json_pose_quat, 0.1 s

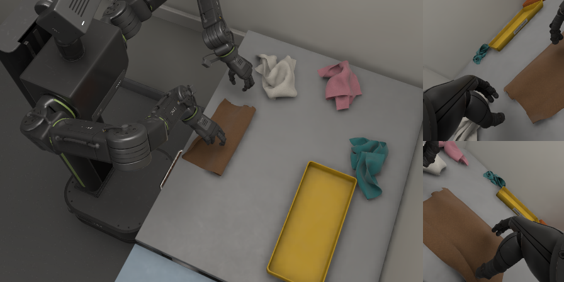R 443 56 911, 0 2 -100, 100 -2 0, 72, tips 12 -3 105, 20 81 105, 5 81 105, -8 33 56, -18 33 50. L 457 263 937, 0 0 -100, -100 9 0, 29, tips 12 -19 104, 20 -60 105, 5 -60 105, -9 -34 55, -18 -33 50. Base. Camera 739 -562 2172, -20 42 -88, 91 41 -1
{"right": {"position": [0.443, 0.056, 0.911], "rotation": [0.009, -0.714, -0.700, -0.008], "gripper": 0.072, "thumb": [0.012, -0.003, 0.105], "index": [0.020, 0.081, 0.105], "middle": [0.005, 0.081, 0.105], "ring": [-0.008, 0.033, 0.056], "little": [-0.018, 0.033, 0.050]}, "left": {"position": [0.457, 0.263, 0.937], "rotation": [0.001, 0.675, -0.737, 0.000], "gripper": 0.029, "thumb": [0.012, -0.019, 0.104], "index": [0.020, -0.060, 0.105], "middle": [0.005, -0.060, 0.105], "ring": [-0.009, -0.034, 0.055], "little": [-0.018, -0.033, 0.050]}, "base": [0.000, 0.000, 0.000]}

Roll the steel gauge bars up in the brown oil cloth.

{"right": {"position": [0.465, 0.077, 0.909], "rotation": [0.014, -0.714, -0.700, -0.016], "index": [0.020, 0.082, 0.105], "middle": [0.005, 0.082, 0.105], "little": [-0.018, 0.032, 0.049]}, "left": {"position": [0.478, 0.285, 0.949], "rotation": [0.002, 0.665, -0.746, 0.000], "thumb": [0.013, -0.018, 0.105], "little": [-0.017, -0.033, 0.050]}}
